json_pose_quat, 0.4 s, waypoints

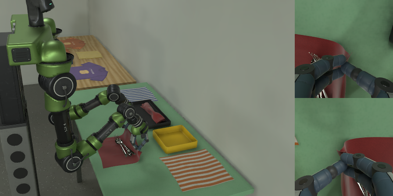R 466 -119 76, 0 0 -100, -100 -1 0, 0, tips 0 -4 142, 12 3 144, -12 5 145. L 460 113 77, 0 0 -100, 100 7 0, 0, tips 0 4 142, 12 -5 144, -12 -6 145. Base. Camera 18 -1424 1014, 31 85 -43, 94 -33 3
{"right": {"position": [0.466, -0.119, 0.076], "rotation": [0.002, 0.711, -0.703, 0.001], "gripper": 0.000, "thumb": [0.000, -0.004, 0.142], "index": [0.012, 0.003, 0.144], "middle": [-0.012, 0.005, 0.145]}, "left": {"position": [0.460, 0.113, 0.077], "rotation": [0.000, 0.683, 0.730, 0.000], "gripper": 0.000, "thumb": [0.000, 0.004, 0.142], "index": [0.012, -0.005, 0.144], "middle": [-0.012, -0.006, 0.145]}, "base": [0.000, 0.000, 0.000]}

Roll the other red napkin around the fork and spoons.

{"right": {"position": [0.448, -0.120, 0.083], "rotation": [-0.002, 0.711, -0.703, 0.000], "thumb": [0.000, 0.003, 0.139], "index": [0.012, -0.002, 0.142], "middle": [-0.012, -0.002, 0.142]}, "left": {"position": [0.442, 0.113, 0.083], "rotation": [-0.002, 0.686, 0.728, -0.001], "thumb": [0.000, -0.003, 0.138], "index": [0.012, 0.002, 0.141], "middle": [-0.012, 0.002, 0.141]}}
